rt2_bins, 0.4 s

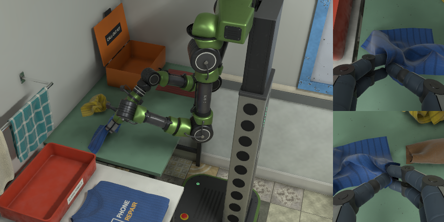R 491 143 123, 55 1 -84, 1 -100 0, 0, tips 0 -5 142, 12 7 144, -12 6 144. L 490 278 124, 54 0 -84, 0 -100 0, 0, tips 0 5 141, 12 -8 145, -12 -8 144. Base. Camera -278 1647 1401, 27 -75 -60, -94 -34 1

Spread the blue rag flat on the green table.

0 127 128 160 128 128 128 255 128 128 128 128 128 128 128 128 128 128 128 160 128 128 128 255 128 128 128 128 128 128 128 128 128 128 128 128
